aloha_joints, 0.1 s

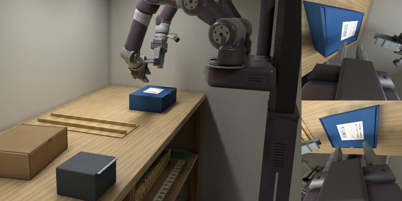R joints 21 39 -2 107 24 44 -38, 445 -270 199, 0 31 -95, -4 -95 -31, 60. L joints -15 49 16 94 -92 -55 116, 451 -105 165, -3 -84 -55, -1 -55 84, 29. Torso joints 763. Base. Camera -76 1446 447, 30 -92 -23, -95 -31 2
[-0.262, 0.847, 0.285, 1.633, -1.601, -0.955, 2.028, 0.31, 0.373, 0.686, -0.033, 1.870, 0.425, 0.775, -0.664, 0.64, 0.763, 0.000, 0.000, 0.000]

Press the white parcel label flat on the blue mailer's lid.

done
